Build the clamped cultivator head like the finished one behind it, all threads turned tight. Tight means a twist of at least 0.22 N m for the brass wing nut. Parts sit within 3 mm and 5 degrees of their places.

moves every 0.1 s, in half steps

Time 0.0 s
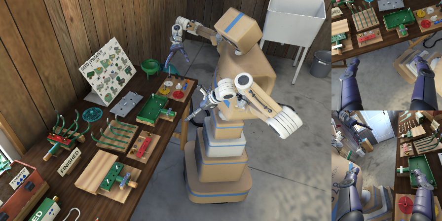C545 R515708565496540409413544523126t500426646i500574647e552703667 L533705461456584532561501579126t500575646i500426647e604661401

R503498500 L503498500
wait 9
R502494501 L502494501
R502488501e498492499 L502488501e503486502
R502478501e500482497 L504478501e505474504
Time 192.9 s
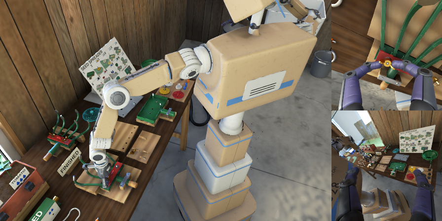C545 R582647564413540472491544590126t500426646i500574647e689644565 L427764405500600500502500600019t500518630i500482631e452646425

L504496498500574500500
L504496498500530500500
L504498498
hold
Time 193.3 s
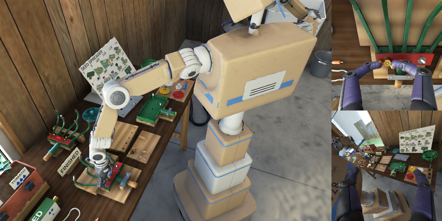C545 R582647564413540472491544590126t500426646i500574647e689644565 L427764405500600500535500594019t500518631i500483631e452646426

hold
L504498498500502500500t500500499
L504496498500498500500
L504494498500456500500
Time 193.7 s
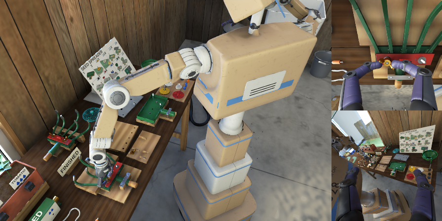C545 R582647564413540472491544590126t500426646i500574647e689644565 L427764405500600500532500595019t500518630i500483631e452646426

L504490498500408500500
L503488500502378501500
L503488500500372503500
L501490498499376502500
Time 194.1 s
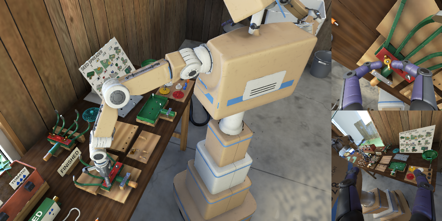C545 R582647564413540472491544590126t500426646i500574647e689644565 L427762404499600500451500587019t500518630i500483631e452644425

L503490500500374500500
L503490500500374500500
L501488498500374500500
L501492498500376500500
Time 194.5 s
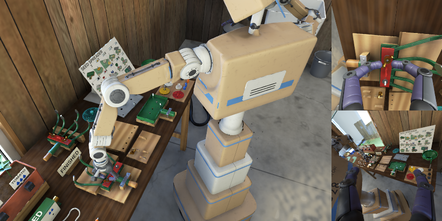C545 R582647564413540472491544590126t500426646i500574647e689644565 L427761405500600500401500516019t500518630i500483631e452642424

L503494500500374500500
L503498500500376500500
L503498500500374500500
L503498500500376500500
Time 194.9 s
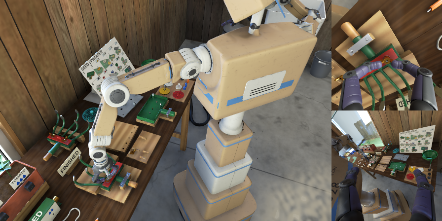C545 R582647564413540472491544590126t500426646i500574647e689644565 L427761405500600500425500433019t500518630i500483631e452642424

L503498500500374503500
L501500498499372502500
L501506498500376500500
L501512498500374500500
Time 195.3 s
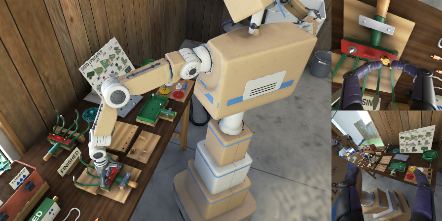C545 R582647564413540472491544590126t500426646i500574647e689644565 L427762405501600499506499400018t500518630i500483631e452643424

L503512500502392501500
L504508498502474501500
L503504500500564500500
L501500498500616500500
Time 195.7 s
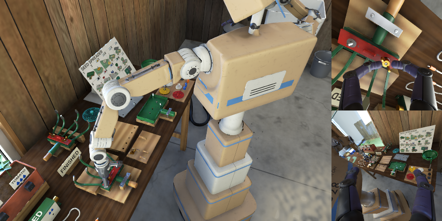C545 R582647564413540472491544590126t500426646i500574647e689644565 L427764405501600500506500400018t500518630i500483631e453646424

L503498500500626500500
L503498500500624500500
L503498500500624500500
L504498498500624500500
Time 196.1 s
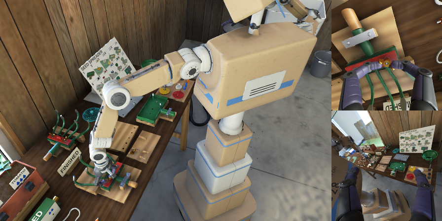C545 R582647564413540472491544590126t500426646i500574647e689644565 L427764405500600500426500432018t500518630i500483631e452646424

L504498498500628500500
L504496498500626500500
L504496498500624500500e496504509
L502496497502626501500
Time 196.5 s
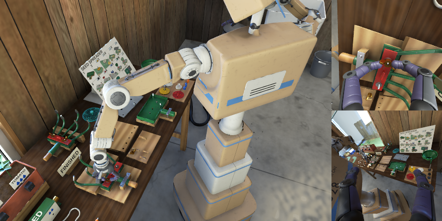C545 R582647564413540472491544590126t500426646i500574647e689644565 L427764405500600500401500515019t500518630i500483631e452646425

L500496500502626501500i500499500
L504498498500626500500
L503498500500626500500
L503498500500626500500t500500501e502498497
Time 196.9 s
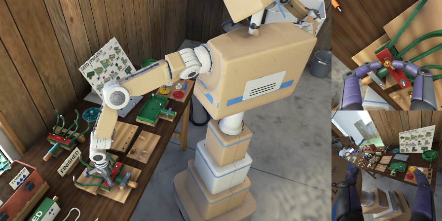C545 R582647564413540472491544590126t500426646i500574647e689644565 L427764405500600500449500586020t500518630i500482631e452647426

L503496500500628500500
L504496498500628500500i500501500
L506496499500608500500t500499500
L506494499500526500500
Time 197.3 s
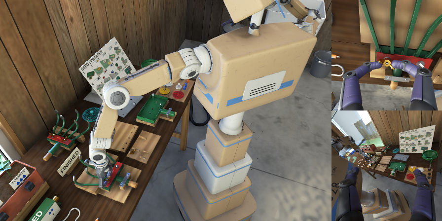C545 R582647564413540472491544590126t500426646i500574647e689644565 L427764405500600500526500597019t500518631i500482631e452647425

L504490498500436500500
L504488498500386500500t500499499
L501488498499374502500t500500499
L501488498499376502500
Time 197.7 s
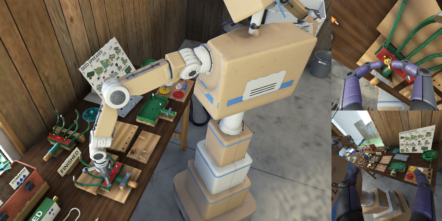C545 R582647564413540472491544590126t500426646i500574647e689644565 L427762405500600500451500587018t500518630i500483631e452644425

L501490498502376501500
L501490498502372501500
L501488498500372500500
L503490500500374500500
